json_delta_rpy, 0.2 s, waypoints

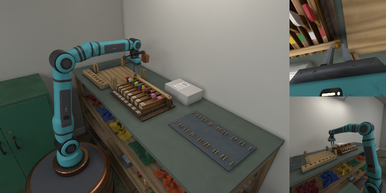R 536 -454 994, 0 0 -100, 78 63 0, 26. Base. Camera -887 -622 1610, 86 6 -51, 6 -100 -1

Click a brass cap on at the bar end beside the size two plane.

{"arm": {"position": {"x": -0.2, "y": 0.2, "z": 2.4}, "rotation": {"roll": 0.1, "pitch": 0.1, "yaw": 0.0}}, "base": {"forward": 0.0, "left": -0.1, "turn_left": 0.0}}
